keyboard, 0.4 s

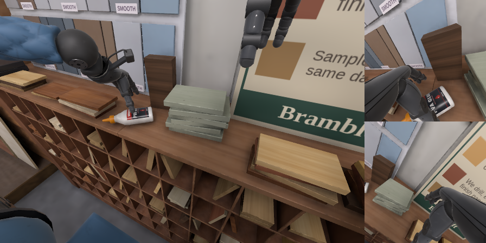R 105 54 245, 0 100 0, 43 0 90, 96, tips 17 -13 122, 29 106 124, 6 107 125, -18 107 121. L -167 262 441, 24 97 5, 21 0 -98, 96, tips 17 10 123, 29 -102 125, 6 -104 125, -18 -104 121. Camera 352, 0 63 78, 100 0 0

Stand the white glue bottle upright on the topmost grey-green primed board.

L> f4 q1
